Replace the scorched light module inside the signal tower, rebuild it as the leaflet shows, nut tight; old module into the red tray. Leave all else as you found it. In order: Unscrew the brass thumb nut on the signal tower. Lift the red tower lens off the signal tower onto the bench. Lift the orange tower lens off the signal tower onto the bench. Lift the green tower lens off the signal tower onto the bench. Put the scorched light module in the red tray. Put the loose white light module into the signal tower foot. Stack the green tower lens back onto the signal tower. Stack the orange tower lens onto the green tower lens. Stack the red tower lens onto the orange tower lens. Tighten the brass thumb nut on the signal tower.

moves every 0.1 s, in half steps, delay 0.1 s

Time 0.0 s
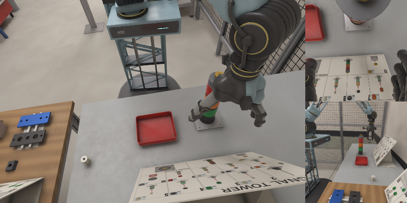C553 R539614319500600500600500500152t500408676i530590678m500590678r470590678e478479392

hold
Ri500503499r500503499
Ri500513494r500513494
Ri500520490r500520490
Ri500528482r500528482
Ri500522485r500522485
Ri500515489r500515489
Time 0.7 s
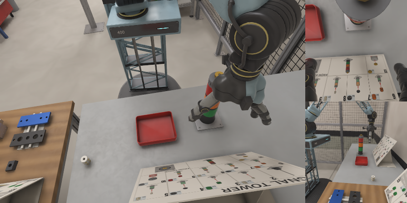C553 R539613319500600500600500500152t500407676i530613666m500590678r470613666e478479392

Ri500508494r500508494
hold
hold
R499492504500504500500t500504500m500497500
R500480512500512500500t500507500m500493500
R501466518500518500500t500510500m500490500
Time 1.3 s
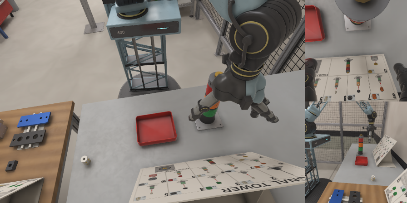C553 R539612320500600500600500497152t500411676i530624658m500587679r470624658e478478394

R500460524500522500500t500511500m500489500
R500456526500526500500t500510499m500490499
R499456530500530500500t500508499m500490499
R501452533502534500500t500506499m500490499
R501454535502534500500t500506500m500489500
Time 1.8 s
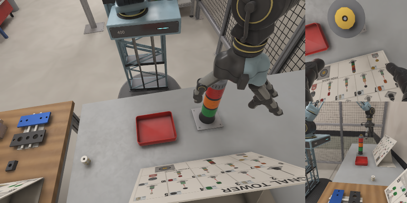C553 R539602326500600499597500476124t500424676i530623658m500571678r470623658e478472402

R501456536502536500500t500507500m500489500
R501458536500536500500t500508500m500488500
R501462536500538500500t500508500m500488500
R500468538502538500500t500509500m500494500
R503472537502538500500t500509500m500494500
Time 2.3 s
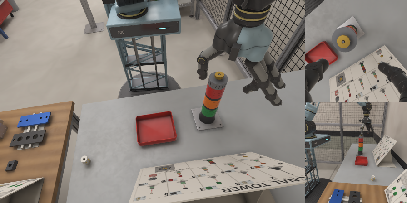C553 R540591336500600500582500443097t500434676i530623658m500554678r470623658e478464416

R501474535500536500500t500509500
R501480535500534500500t500509500
R501484533502532500500t500501500
R499490530502530500500t500507500i500499500m500483499r500499500
R500494528502528500500t500499500i500501499m500499501r500501499
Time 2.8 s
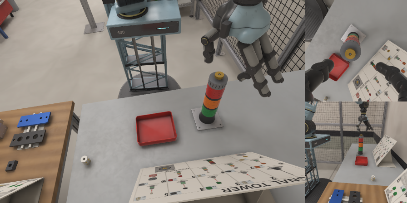C553 R540586344500600500563500423085t500442676i530623658m500551678r470623658e479460423

R500496524500524500500t500502500
R501496520500520500500t500501500m500506501
R500498514500514500500t500504500i500504496m500504500r500504496
hold
hold
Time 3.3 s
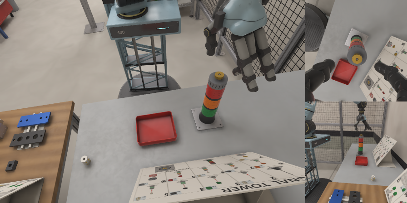C553 R540585349500600500548500413080t500445676i530622659m500549679r470622659e479458429

Ri500504496r500504496
hold
R500502500t500502500i500504497m500498500r500504497
R498514498t500505500m500494500
R498526498t500508500m500491500
R497538495t500511500m500489500
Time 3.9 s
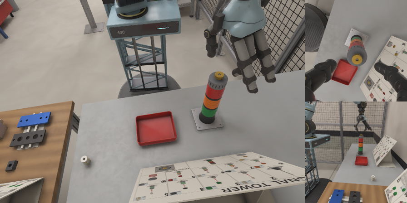C553 R540587349500600500549500413074t500449676i530624658m500547678r470624658e479459428

R497544495t500512500m500488500
R497540495t500512500m500488500
R496528497t500512500m500488500
R498512498t500512500m500488500
R498504500t500513500m500488500
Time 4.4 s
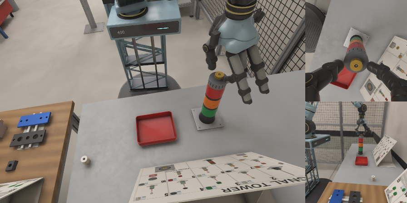C553 R539596348500600500549500413042t500465676i530625657m500530679r470625657e481461423

R500504500t500513500m500488500
R500506500t500511500m500494500
Rt500506500m500499499
Rt500506498i500498501m500489496r500498501
Rt500513494i500494505m500475489r500494505
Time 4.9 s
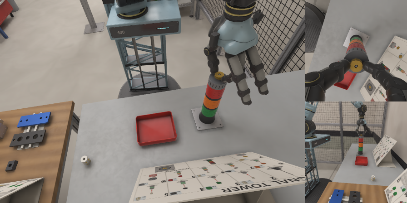C553 R539597348500600500549500413024t500476677i530625657m500523679r470625657e481461422

R500502500500498500500t500521490i500493506m500463483r500493506
R500502500500488500500t500522490i500492506m500463482r500492506
R500500500500472500500i500492506r500492506
R500500500500454500500i500492506r500492506
R500500500500438500500i500492505r500492505
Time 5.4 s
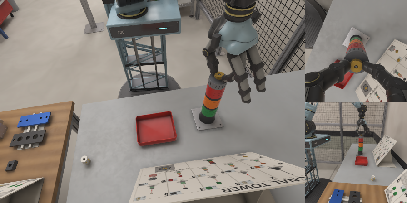C553 R539597348500600500563500423021t500477676i530613666m500521678r470613666e480461422

R500500500500420500500i500492505r500492505
R500500500500408500500i500492505r500492505
R500500500500404500500i500492505r500492505
R500500500500404500500i500492505r500492505
R500500500500402500500i500492504r500493504
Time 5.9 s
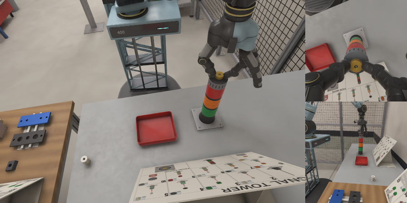C553 R539597348500600500599500490021t500477676i530601673m500521678r470601673e475462418

R500500500500402500500
R500500500500402500500
R500500500500404500500i500497501
R500500500500404500500
R500500500500404500500
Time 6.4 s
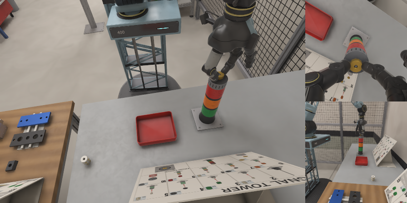C553 R539597348500600500578500562021t500477676i530595676m500521678r470597676e470463415

R502500500500414500500
R502500500500432500500
R502500500500456500500
hold
hold
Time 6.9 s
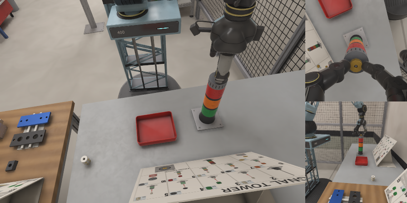C553 R539597348500600500529500596021t500477676i530594676m500521678r470597676e465465411

Rm500466484r500499500
Rt500511496m500483494
R500498500t500499500m500499500r500501500
Rm500501500r500501500
R500498500
R500496500t500500499
R504496503t500499500m500501500
R528496518t500495500i500504498m500505500r500503498
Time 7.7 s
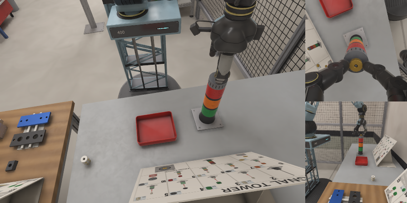C553 R539596348500600500529500596026t500474676i530594676m500523679r470598676e465465411

R549498536t500491500i500516492m500508500r500514492
R549500552t500493499i500520489r500520487
R527502561i500519488m500504499r500520486
R492502553i500515489
R464502539t500504499i500511491r500509493
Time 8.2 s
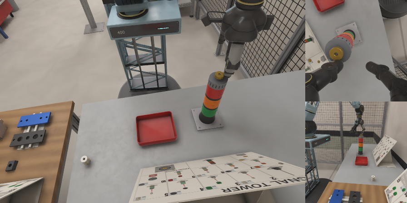C553 R548596357500600499529501596044t500463676i530614665m500530678r470617663e469464414

R439502515t500503499i500508494r500505496
R429500489t500501500r500503497
R447500464i500502498r500501499
R472502447t500495502
R509502455502500500500t500498501r500501499
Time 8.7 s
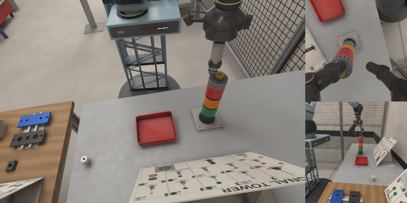C553 R536596357500600499529501596039t500469675i530624658m500530678r470624657e464461420

R539502471t500499501i500501499
R556500492
R559500509t500503500
R547502535
R527502553t500507499
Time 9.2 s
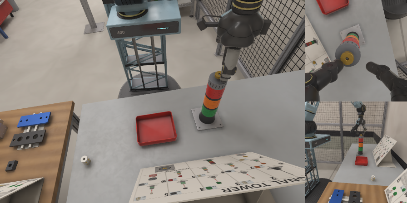C553 R545596352500600500529500596045t500462676i530625657m500530678r470624657e467465412

R492502553t500508499
R464502539t500508499
R441500513t500505500
R437498490t500501500
R450500466
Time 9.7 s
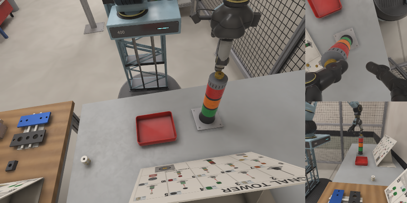C553 R540596360500600499529501596035t500473675i530625657m500530678r470624657e466461419

R473500451t500496501
R511502455t500496500
R541500472
R558500493t500497500
R563500511
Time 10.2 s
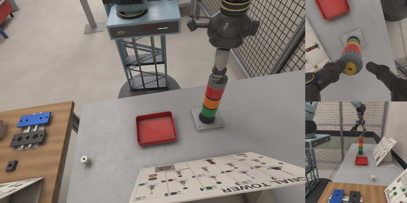C553 R539596351500600500530500596042t500465676i530625657m500530678r470624657e464463414

R549502536t500504500
R527502553t500506499
R494502554t500508499
R465502541t500508499
R441502513
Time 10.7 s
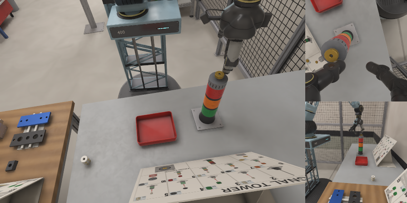C553 R546596359500600499528501596039t500468676i530625657m500530678r470624657e469463415

R437498490t500501500
R450500466t500498501
R473500451t500495501
R511502455t500496501
R537500471
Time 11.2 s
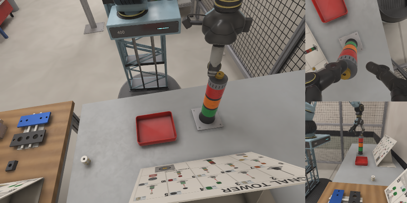C553 R535596354500600500529500596037t500470676i530625657m500530678r470624657e463461418

R534500489
R520500499
hold
Rt500504499
Rt500505499
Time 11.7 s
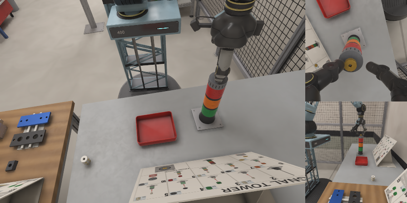C553 R540596350500600500529500596043t500464677i530625657m500530678r470624657e465464413

R515500506
R539500512t500506498
R549502526t500507498
R540502546t500509498
R510502556t500509498
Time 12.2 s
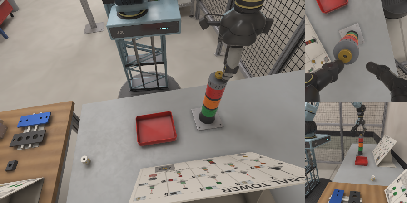C553 R547596353500600499529501596043t500464676i530625657m500530678r470624657e468465412

R478502549t500508498
R456500526t500503500
R441500501t500498501
R445500478t500496501
R460500456t500495501
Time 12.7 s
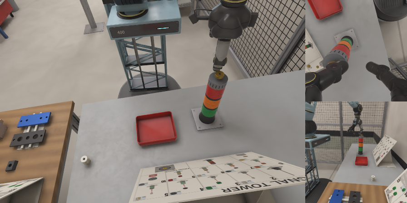C553 R539596360500600499529501596035t500473675i530625657m500530678r470624657e466461420

R491500450t500495501
R526502463t500495501
R551500483t500498501
R563500499
R558500521t500504500
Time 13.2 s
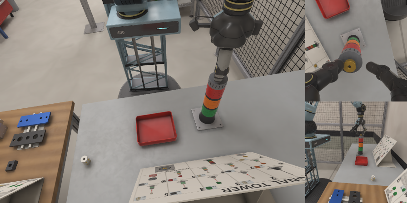C553 R541595351500600500530500596045t500463677i530625657m500530678r470624657e465464414

R540502546t500506499
R510500556t500508499
R478502549t500509498
R451502527t500507499
R437500503t500503499
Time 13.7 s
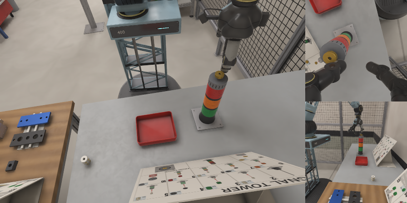C553 R543596361500600499529501596036t500471675i530625657m500530678r470624657e467461419

R443500477t500498500
R460500456t500496501
R491500450
R528500464t500496501
R551500483
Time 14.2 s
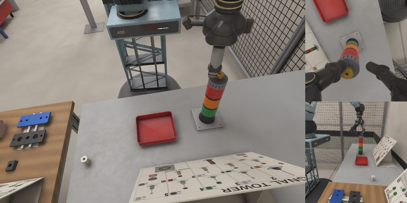C553 R536596353500600500529500596038t500469676i530625657m500530678r470624657e463462417

R563500499t500499500
R557502523
R540504546t500506499
R510502556t500507499
R478502549t500508499
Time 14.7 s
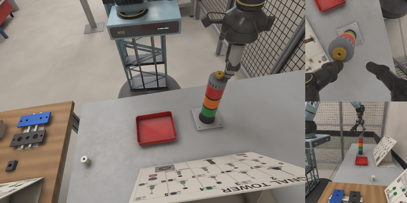C553 R548596356500600499529501596044t500463676i530625657m500530678r470624657e469464413

R451500527t500507499
R437500503
R443500477t500501500
R460500456t500498501
R491500450t500496501
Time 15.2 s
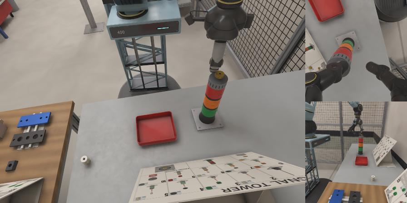C553 R536596358500600500529500596034t500473675i530625657m500530678r470624657e465460420

R526502461t500494501
R551502483t500494501
R564500502
R559502523t500501500
R540502546t500505499
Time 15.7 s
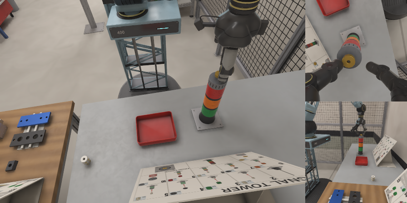C553 R544595351500600500529500596046t500461677i530625657m500530678r470624657e466464413

R510502554t500507499
R478502549t500509498
R451502529t500508499
R433500504
R440500479
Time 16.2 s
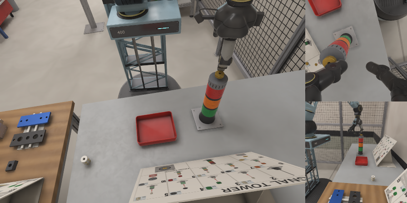C553 R542596361500600499528501596036t500471675i530625657m500530678r470624657e467461418

R460500456t500498501
R490500444t500497501
R521498442t500496501
R531498456
R519498479t500497500
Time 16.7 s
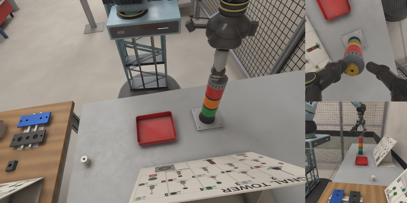C553 R538595349500600500529500596038t500470676i530625657m500530678r470624657e464463415

hold
Rt500499500
hold
R502498500t500498500m500502500
R502484502500496502500t500494500m500505500
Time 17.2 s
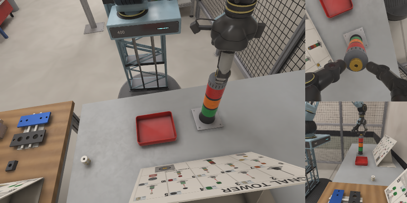C553 R539595347500600500529500596040t500468676i530625657m500530678r470624657e465465412

R503472505497490508500t500491500m500509500
R511476510493476521500t500489500m500511500
R518492517491462533500t500488500m500512500
R523510522489450543500t500487500m500512500
R523520524487442549500t500487500m500512500
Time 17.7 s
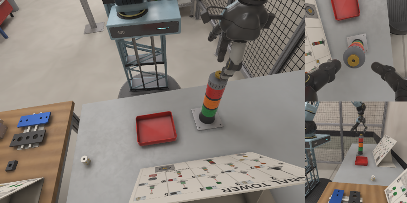C553 R541591350485599494509507599064t500456676i530625657m500543678r470624657e470464413

R524524528484438552500t500487500m500512500
R526526530481434556500t500487500m500512500
R526528530481434558500t500487500m500512500
R524530530481434556500m500509500
R522528528484438552500e580532490
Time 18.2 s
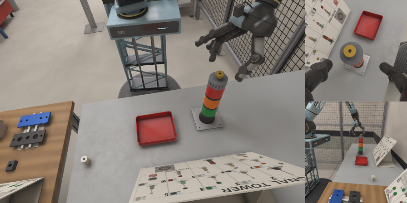C553 R547597356454581464451510586100t500438676i530625657m500561678r470624657e489470409

R515522522486452540500e562526491
R510514516490468527500e541518496
R505506509494484513500
hold
hold
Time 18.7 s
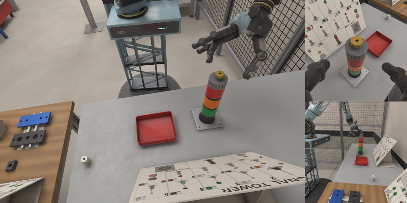C553 R550601359450564442425500566107t500434676i530625657m500564678r470624657e502475408

hold
hold
R490512488t500502500m500499500
R477524476t500506500m500496500
R465538462t500509500m500492500
R460542456t500511500m500489500
